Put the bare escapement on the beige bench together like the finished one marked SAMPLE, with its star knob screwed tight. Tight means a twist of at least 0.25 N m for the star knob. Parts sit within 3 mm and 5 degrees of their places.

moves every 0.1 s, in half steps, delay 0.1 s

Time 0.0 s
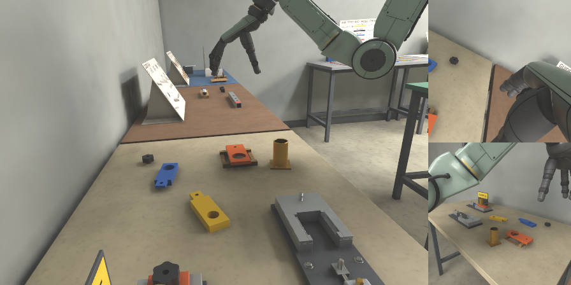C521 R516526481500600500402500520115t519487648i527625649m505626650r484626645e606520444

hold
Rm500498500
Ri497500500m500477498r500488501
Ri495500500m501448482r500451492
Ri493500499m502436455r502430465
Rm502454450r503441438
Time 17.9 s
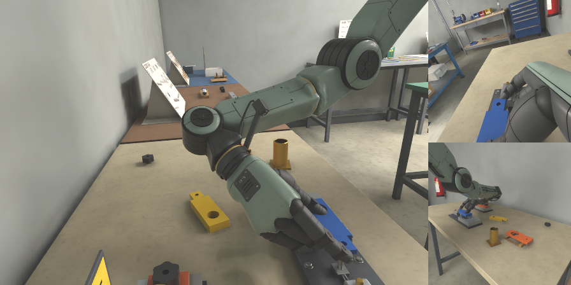C521 R540572338578562498497500400054t518507648i519605650m508554576r486551567e569518401

R500500500
hold
R500502500500500503500
R500506503501500511500t503533496
R503510505501500518500
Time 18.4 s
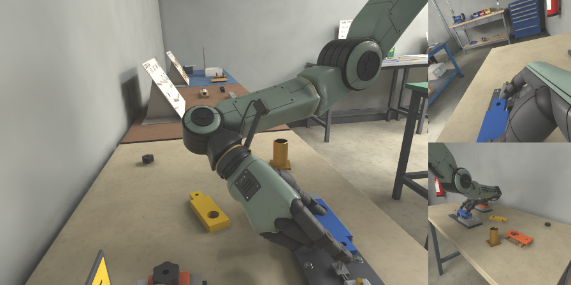C521 R540572338578563498497500400054t518507648i519605650m508554576r486551567e570518401

R502512504500500516500
R502512501
R503508500
R504504501
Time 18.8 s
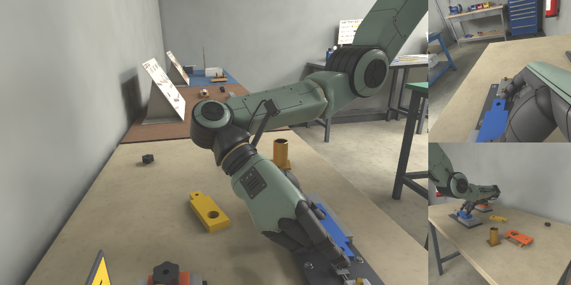C521 R540575339571570498497500400054t518507648i519605650m508554576r486551567e574522403

R504500501500502497500
R504502501499502494500
R500506500500500490500
R497512500501500486500
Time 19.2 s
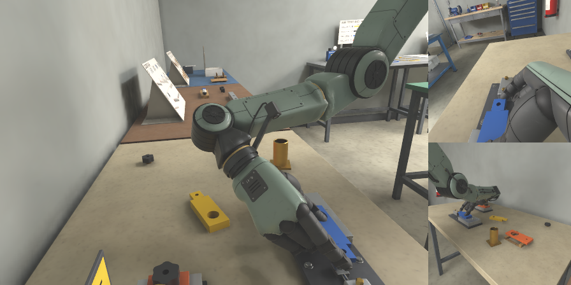C521 R541575339572569497496500400054t517507648i519605650m508554576r486551567e574522403

R497512497501500486500
R495506496502498488500
Rt504533497
hold
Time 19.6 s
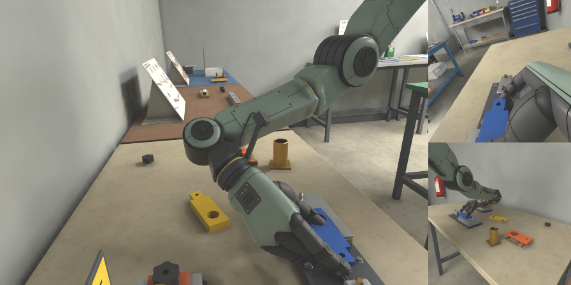C521 R540577338579561499497502400054t518507648i519605650m508554576r486551567e566515400

hold
R500500500
hold
R500500500499500502500
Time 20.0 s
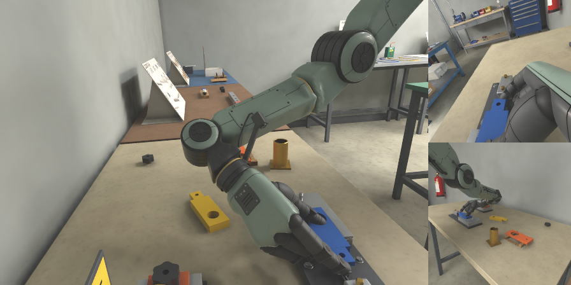C521 R540577338579561499498502400054t519507648i519605650m508554576r486551567e566514400

R502502501497502503500
R502504501
R501506498499500502500
R501510498
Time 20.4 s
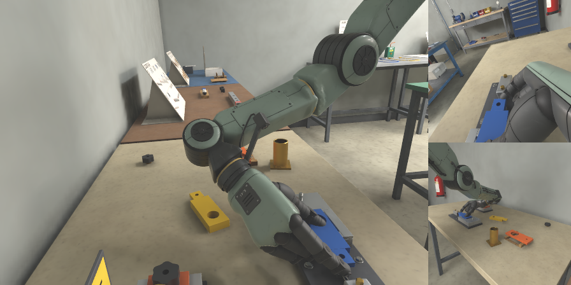C521 R540578338578562498497500400054t519507648i519605650m508554576r486551567e567515400

R500514500
R499512502
R499508502
hold
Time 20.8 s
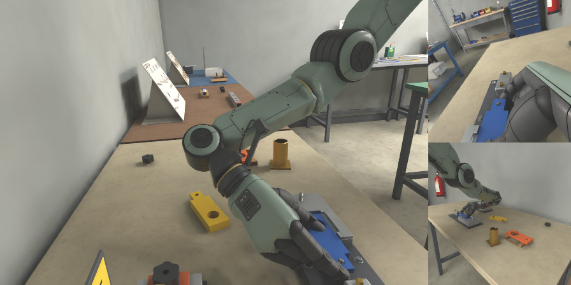C521 R540580338578562498497500400054t519507648i519605650m508554576r486551567e565513400

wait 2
Rt501517500i501483500
R502502501t499500500i500500501
Rt500499500i500501500
hold
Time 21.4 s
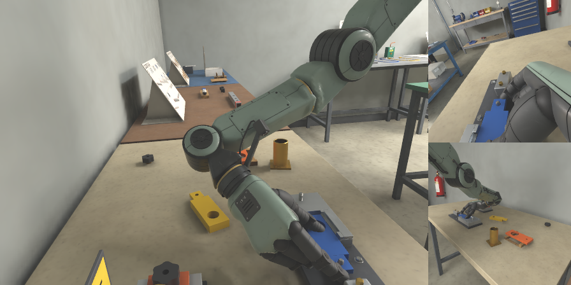C521 R540581338578562498497500400055t519506648i519605650m508554576r486551567e565513400

R501502498i500500499
Rt500499500
Rt500495500i500504500m500500501r500500501
R500498500t500493500i500507501m500499506r500498506
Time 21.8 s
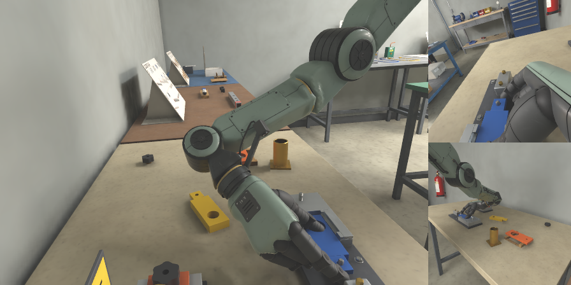C521 R540581338578562498497500400058t519504648i519607649m508554576r486551567e565513399

R500486500t501496500i501507501m500498509r500497508
R502474501t501500500i501502500m500498509r500497508
R503464503501498506500t500502500m500500507r500499506
R502458504500498510500t500502500i500499499r500500504
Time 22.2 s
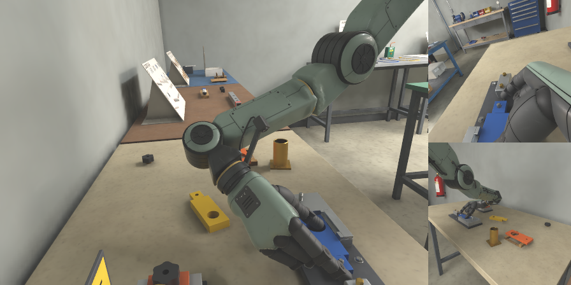C521 R540578338578562498497500400065t520499648i519613650m508552585r486548575e567515400

R502458507500496510500i500498500m500501503
R504466514500494516500
R504474521500494526500m500500501r500500501
R505476525499494530500
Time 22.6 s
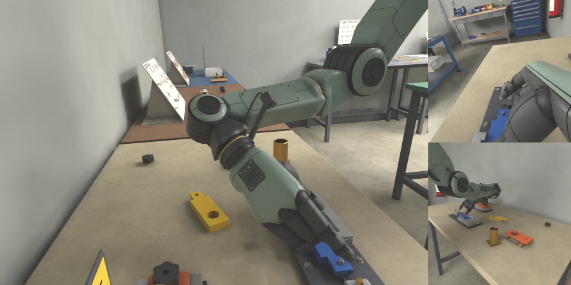C521 R540570340571570500500500400063t520500648i519611650m508553589r486548579e575523403

R509476528499492530500
R509480533499490533500
R507482539498490537500
R508484545496490540500
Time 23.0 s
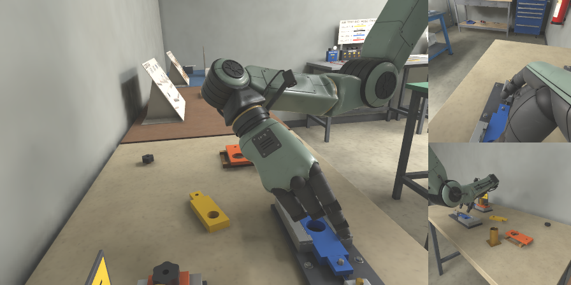C521 R541566347551586503505500400062t520501648i520611650m508553590r486548580e584530407

R510484552495488545500
R510486557495488547500
R511488563494488549500
R513492570493486551500
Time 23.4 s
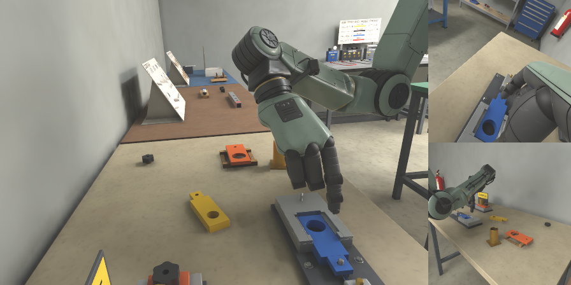C521 R541563358519598502513499401062t520501648i520611650m508553590r486548580e597538414

R513494580491486552500
R512496587487488554500
R512498590487488551500
R511500591489488548500
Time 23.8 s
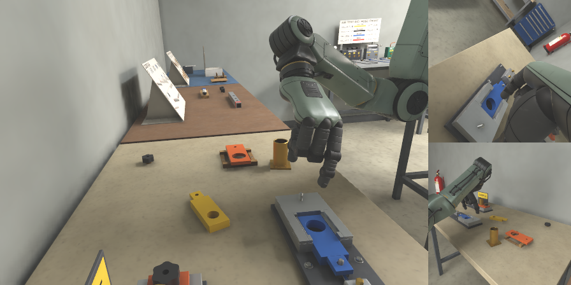C521 R542561374478597493522498403062t520501648i519611650m508553590r486548580e617544424

R508502589490490544500
R506506585491492536500
R504506581490494531500
R504506581490494528500
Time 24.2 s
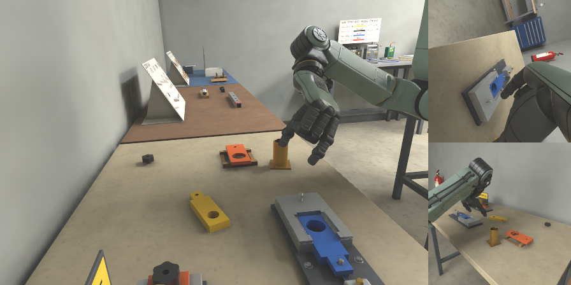C521 R543560393449584482531498405062t520501648i520611650m508553590r486548580e637546428

R504506583493494525500
R504508588494496521500
R501510591493496518500
R499512590496498515500
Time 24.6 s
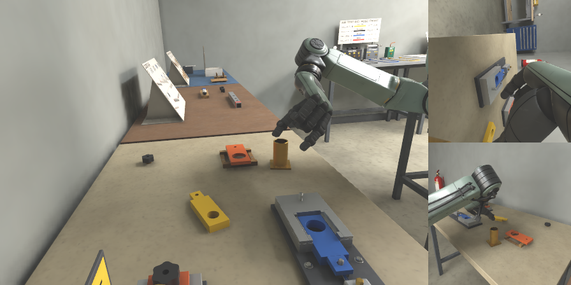C521 R544560411434571473536498407062t520501648i520611650m508553590r486548580e642545425

R500512580498500509500
R501514560500500503500
R499516536
R498514519
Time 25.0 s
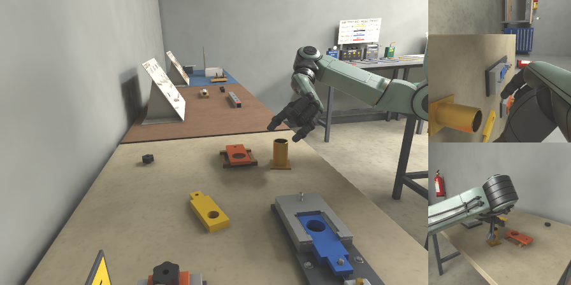C521 R544562428429564470537498407062t520501648i520611650m508553590r486548580e638546425

hold
hold
R500500500500500500500
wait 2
R500518500t500504500i500497500
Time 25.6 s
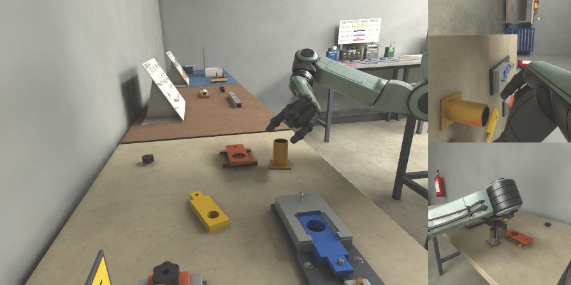C521 R544564430429564470537498407062t520501648i520611650m508553590r486548580e637546426

R498534499t500507500i500493500
R498538499t500510500i500490500
R500534500t500511500i500490500
R502524501t500511500i500490500
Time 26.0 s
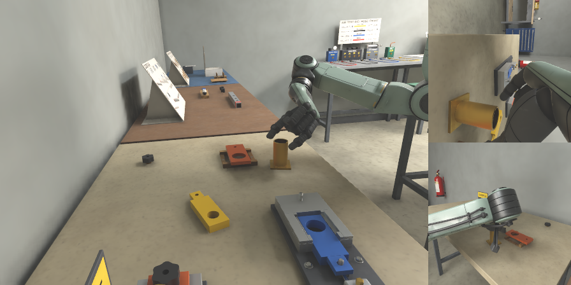C521 R544570430429564470537498407052t520507648i520604650m508553590r486548580e638546425

R502514501t500504500i500495500
R500506500t500503500i500495500
Rt500503500
Rt499500500i500499500
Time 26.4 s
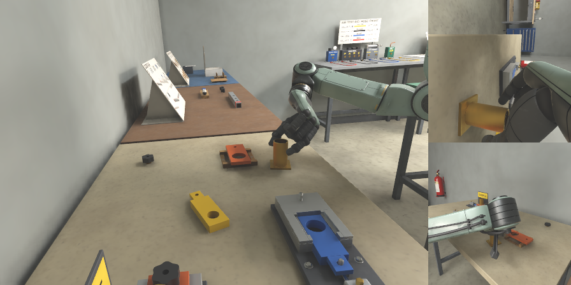C521 R544573430429564470537498407039t520516648i520595650m508553590r486548580e638546425

Rt500508499i501492499m500500499r500500498
Rt500501500i500498500m500499500r501500500
Rt500504500i499496500m500500501r500500501
Rt500503501i499497501m500500501r500500501
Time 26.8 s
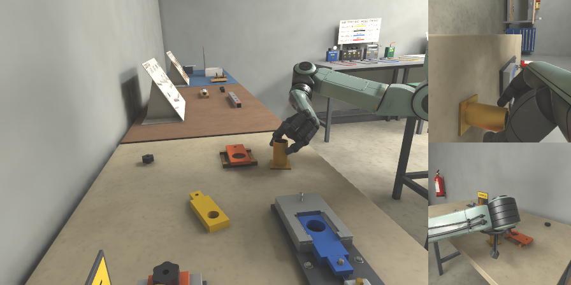C521 R544573430429564470537498407031t519521648i520590650m508552589r487548579e638546425

hold
Rt500504500i500495500
Rt500505500i501494500
Rt500505500i501494500
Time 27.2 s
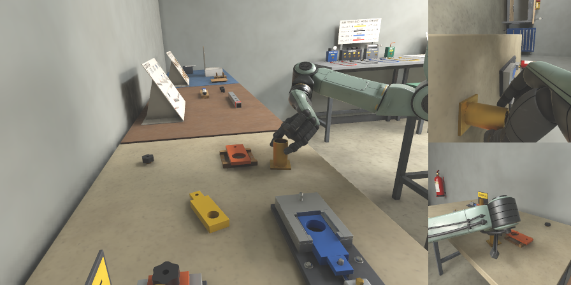C521 R544573430429564470537498407025t519525649i519586650m508552590r487548580e638546425

Rt500504500i501494500
Ri500495499
Rt501513497i502487496m500500497r500500497
Rt502522494i503479493m500499496r500500496
Rt502525493i504476493
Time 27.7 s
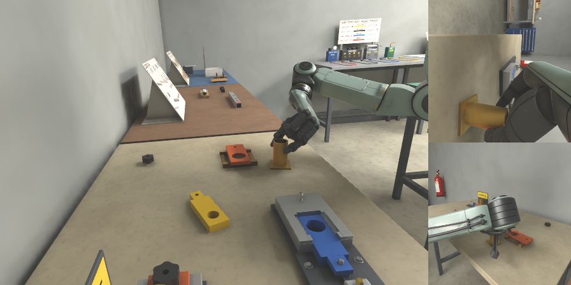C521 R544573430429564470537498407021t519527649i520581650m508552589r487548579e638546425

Rm500500496r500500496
Rm500500496
R500500500m500500496r500500497
Rm500500496r500501497
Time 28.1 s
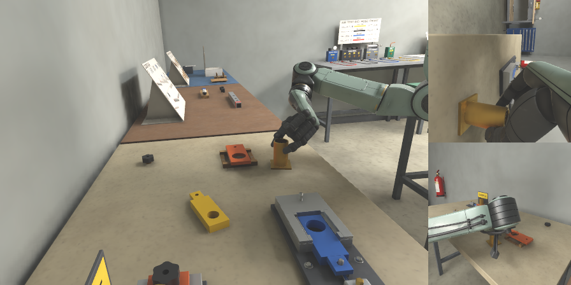C521 R544573430429564470537498407019t520528648i521581650m508552584r487548574e638546425

hold
R500498500m500500496r500501497
R500488500
R500472497t502520495i503479494m500501497r500501497
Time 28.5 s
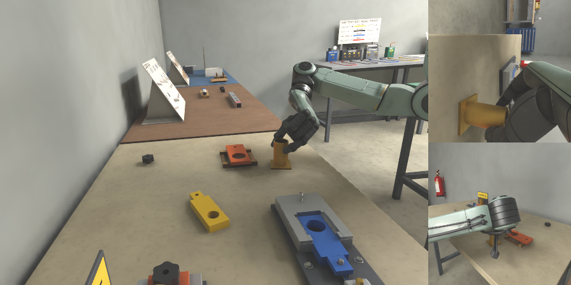C521 R544573430429564470537498407019t520529648i521581650m508552579r487549571e638546425

R500452487t502522494i503477493
R500440472500496500500t502523494i503476493m500502499r500501498
R498442445500494500500m500501499r500501499
R497450421499492502500
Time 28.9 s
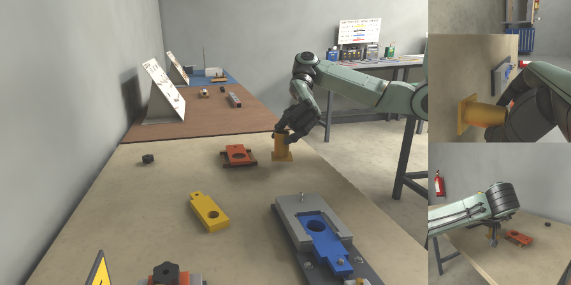C521 R544564427430565470538498408019t520529648i521581650m508553576r487551568e638546425

R500464405499490502500
R499474399497490500500
R498482398497490500500
R498488398499490502500
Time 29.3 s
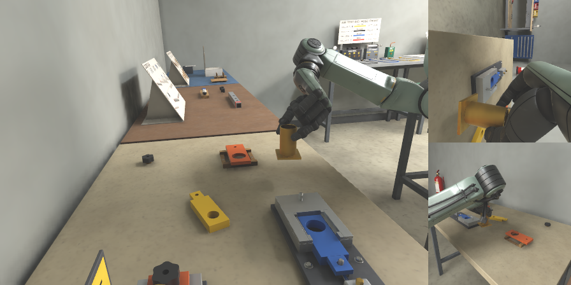C521 R543556407432565466544499410020t520528648i520581650m508554576r487551567e641545425

R498492398499490502500
R498496398496490502500
R498498398496490502500
R499502399497490500500
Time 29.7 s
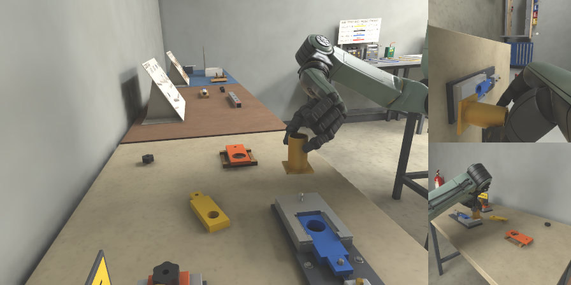C521 R542554384434565462549499413020t520528648i520581650m508554576r487551567e641545427

R498508401497490500500
R497512405497490500500
R499518422499492502500
R501522442499492502500
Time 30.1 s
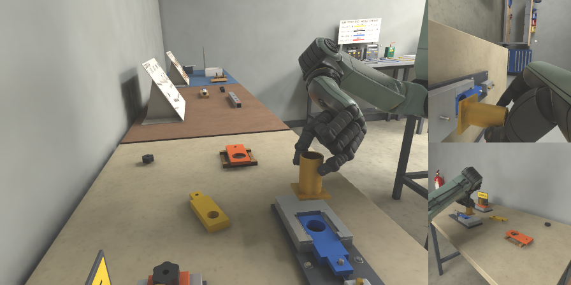C521 R542556362437565457555498417020t521528648i520581650m508554576r487551567e636546428

R500522469
R500520490
R501512498
Rt500524494
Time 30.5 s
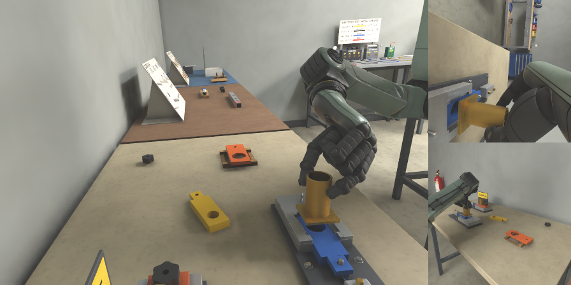C521 R542561354438564455558499419020t521528648i520581650m508554576r487551567e635546428

hold
R499500502
R499500502501500498500
R495500496513498493500
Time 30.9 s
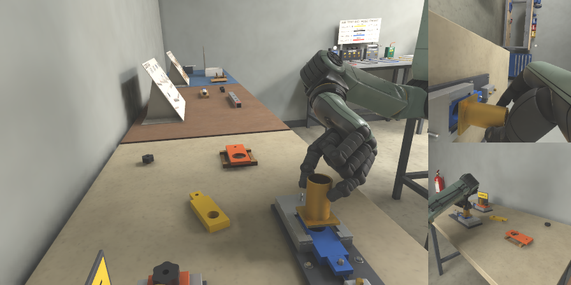C521 R542561353438564455558498419020t520528648i520581650m508554576r487551567e635546428

R493500492526496487500
R495504493519496489500
R498510496
R498506499
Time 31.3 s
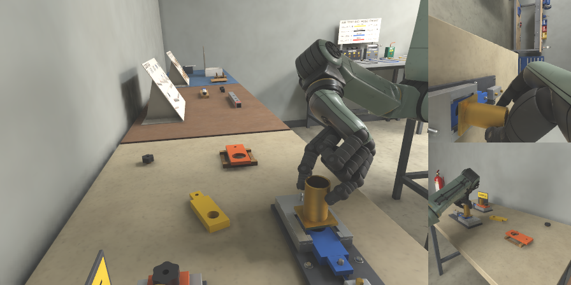C521 R541563353444573462560504420020t519528648i520581650m508554576r487551567e627545425

R496500502500500503500
R502502501500500510500
R510504498500498516500
R509502495501500511500
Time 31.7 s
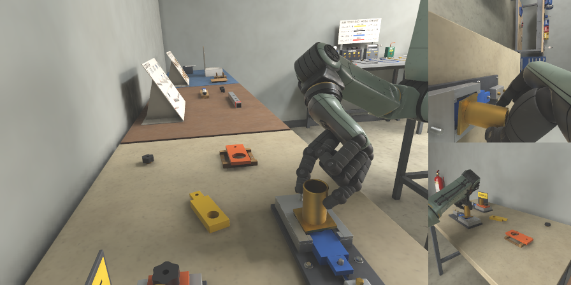C521 R540564353442572462560506420020t520529648i520581650m508554576r487551567e628545425

R505500494496500505500
R503502500489500501500
R500506510483500499500
R500506513484500497500
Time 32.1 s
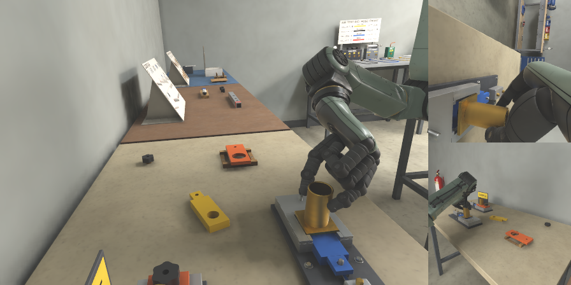C521 R541565352438567459560507420020t519528648i520581650m508554576r487551567e632546427

R501504508490500500500
R502502504
R500500503
hold
